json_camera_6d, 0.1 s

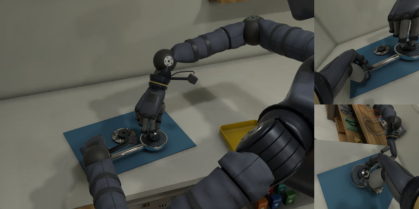R -9 82 1363, 0 81 59, -44 53 -72, 35, tips 15 22 124, 24 72 125, 6 73 125, -10 40 66, -21 39 60. L -150 161 1315, 18 51 84, 45 71 -53, 12, tips 15 -32 124, 20 -59 125, 4 -60 124, -12 -60 121, -28 -56 109. Base. Camera 926, 0 -81 -58
{"right": {"position": [-0.009, 0.082, 1.363], "rotation": [0.896, 0.264, -0.358, -0.445, 0.527, -0.724], "gripper": 0.035, "thumb": [0.015, 0.022, 0.124], "index": [0.024, 0.072, 0.125], "middle": [0.006, 0.073, 0.125], "ring": [-0.010, 0.040, 0.066], "little": [-0.021, 0.039, 0.060]}, "left": {"position": [-0.150, 0.161, 1.315], "rotation": [0.872, -0.479, 0.104, 0.455, 0.712, -0.534], "gripper": 0.012, "thumb": [0.015, -0.032, 0.124], "index": [0.020, -0.059, 0.125], "middle": [0.004, -0.060, 0.124], "ring": [-0.012, -0.060, 0.121], "little": [-0.028, -0.056, 0.109]}, "base": [0.000, 0.000, 0.000]}

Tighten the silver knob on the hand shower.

{"right": {"position": [-0.010, 0.083, 1.364], "rotation": [1.000, 0.003, 0.004, 0.001, 0.590, -0.808], "gripper": 0.036, "thumb": [0.015, 0.022, 0.124], "index": [0.024, 0.072, 0.125], "middle": [0.006, 0.073, 0.125], "ring": [-0.010, 0.040, 0.065], "little": [-0.022, 0.039, 0.059]}, "left": {"position": [-0.150, 0.162, 1.316], "rotation": [0.871, -0.480, 0.105, 0.456, 0.710, -0.537], "gripper": 0.000, "thumb": [0.017, -0.060, 0.113], "index": [0.021, -0.046, 0.120], "middle": [0.005, -0.048, 0.119], "ring": [-0.012, -0.057, 0.120], "little": [-0.028, -0.056, 0.109]}, "base": [0.000, 0.000, 0.000]}
